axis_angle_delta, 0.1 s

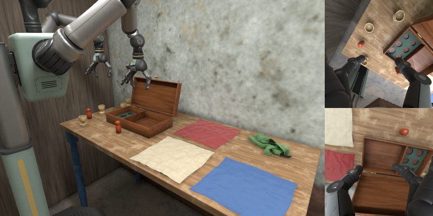R 476 -162 280, 0 0 -100, -42 91 0, 64, tips 0 -45 145, 23 102 129, 0 37 146, -23 102 129. L 436 240 299, 0 0 -100, 70 -71 0, 65, tips 0 45 145, 23 -102 129, 0 -38 147, -23 -102 129. Base. Camera -109 -1090 520, 59 74 -32, 78 -63 -2

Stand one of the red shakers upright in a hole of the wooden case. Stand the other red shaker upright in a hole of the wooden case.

right position: -2.2 2.0 -1.8; rotation: 0.06 0.04 1.00 5.0; gripper: 5.5; thumb: 0.0 0.6 -0.1; index: 0.0 -0.1 0.1; middle: 0.0 -0.6 0.0; ring: 0.0 -0.1 0.1
left position: -1.6 0.6 -1.8; rotation: 0.00 0.00 1.00 8.4; gripper: 5.8; thumb: 0.0 -0.4 0.0; index: 0.0 0.1 0.0; middle: 0.0 0.6 -0.1; ring: 0.0 0.1 0.0
